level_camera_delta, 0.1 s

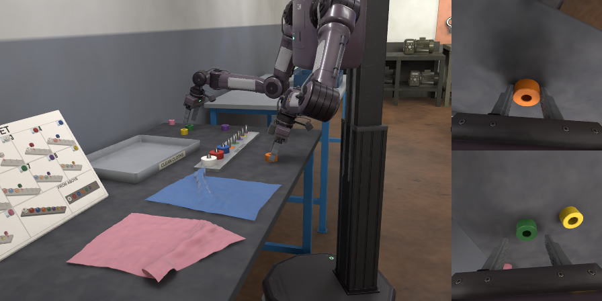R -182 429 2032, -31 94 15, -45 0 -89, 60. L 152 463 1518, -34 94 2, -6 0 -100, 43. Base. Camera 1280, -1 28 96, 100 3 0

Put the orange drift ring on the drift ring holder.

R500500500 L500499500500500501490 B500500500
